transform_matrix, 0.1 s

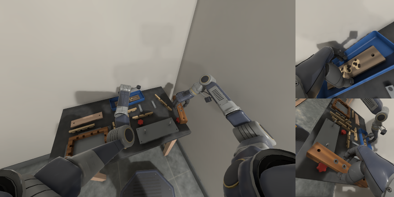R 515 -255 121, 0 0 -100, 0 100 0, 34, tips 16 21 124, 24 70 126, 7 70 125, -10 43 56, -22 42 51. L 696 134 37, 0 0 -100, -93 -37 0, 63, tips 16 -8 124, 24 -85 126, 6 -87 126, -10 -40 61, -21 -39 55. Base. Camera 114 -7 672, 67 -4 -74, -7 -100 0
right matrix: -1.000 -0.004 0.001 0.515 -0.004 1.000 -0.005 -0.255 -0.001 -0.005 -1.000 0.121; gripper: 0.034; thumb: 0.016 0.021 0.124; index: 0.024 0.070 0.126; middle: 0.007 0.070 0.125; ring: -0.010 0.043 0.056; little: -0.022 0.042 0.051
left matrix: 0.367 -0.930 0.000 0.696 -0.930 -0.367 0.000 0.134 0.000 0.000 -1.000 0.037; gripper: 0.063; thumb: 0.016 -0.008 0.124; index: 0.024 -0.085 0.126; middle: 0.006 -0.087 0.126; ring: -0.010 -0.040 0.061; little: -0.021 -0.039 0.055
base: 0.000 0.000 0.000

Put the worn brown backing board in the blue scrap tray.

right matrix: -1.000 -0.004 0.001 0.515 -0.004 1.000 -0.005 -0.255 -0.001 -0.005 -1.000 0.122; gripper: 0.019; thumb: 0.019 0.050 0.115; index: 0.022 0.055 0.121; middle: 0.006 0.057 0.120; little: -0.021 0.042 0.051
left matrix: 0.362 -0.932 0.000 0.695 -0.932 -0.362 0.002 0.136 -0.001 -0.001 -1.000 0.078; gripper: 0.058; thumb: 0.016 -0.016 0.124; index: 0.024 -0.083 0.126; middle: 0.006 -0.082 0.125; ring: -0.010 -0.040 0.065; little: -0.021 -0.039 0.059
